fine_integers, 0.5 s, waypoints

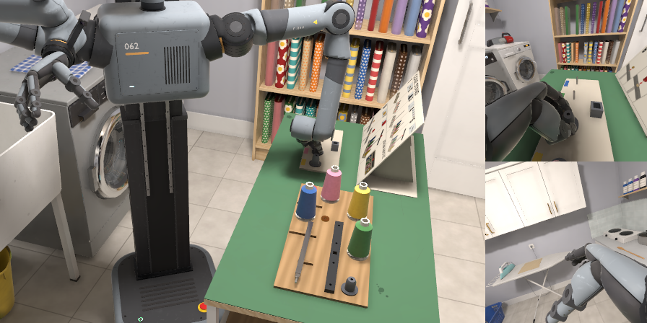R 494 -225 490, 75 37 -55, 52 -85 14, 96, tips 17 -13 122, 29 106 123, 6 107 125, -18 107 121. L 27 551 35, -3 54 -84, 100 1 -3, 17, tips 19 -29 123, 25 -64 124, 6 -62 123, -14 -42 56. Base. Camera 1367 -145 916, -80 25 -54, 27 96 4
49394,-22473,49022,-25194,-8096,-14159,9600,1684,-1270,12193,2906,10595,12350,560,10699,12462,-1797,10678,12108,2737,55111,3458,-18838,-18884,-5197,1721,1871,-2918,12296,2507,-6388,12367,560,-6191,12327,-1353,-4248,5608,0,0,0

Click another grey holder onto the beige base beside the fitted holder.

49367,-22370,49114,-25197,-8105,-14171,9600,1682,-1267,12195,2905,10593,12351,560,10697,12462,-1797,10676,12109,2703,55125,3303,-18866,-18929,-5177,3453,1799,-2046,12317,2628,-7207,12457,560,-7332,12453,-1353,-4148,6108,-9,0,2
